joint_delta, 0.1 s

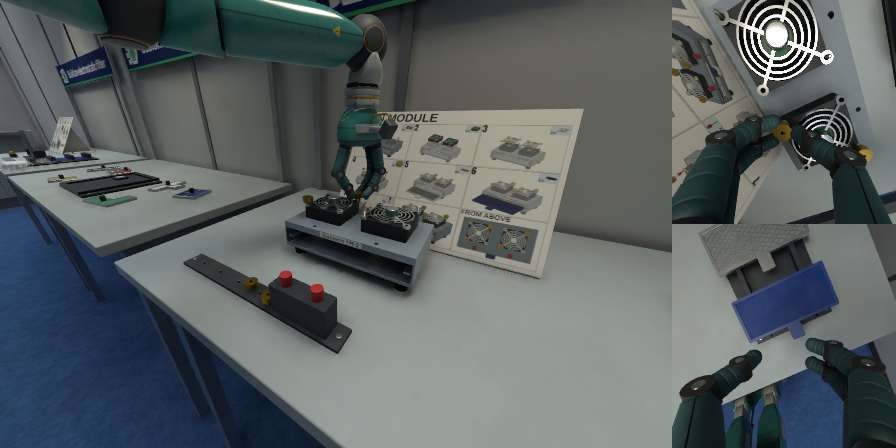R joints 64 101 -45 137 -92 80 -11, 367 -337 194, 25 -9 -96, -36 -93 -1, 47, tips 0 -33 145, 12 31 146, -12 31 146. L joints 88 54 -70 73 -91 87 -172, 577 241 119, 0 0 -100, -87 49 0, 10, tips 0 15 145, 12 -13 146, -12 -12 146. Torso joints 466. Base. Head 32 25. Camera 185 49 248, 77 48 -42, 53 -85 0

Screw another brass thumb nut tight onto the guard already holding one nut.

R500500500500500500500501t500500500i500500500m500500500 L501500501497500501540490t500499500i500500500m500500500 B500500500 E500500
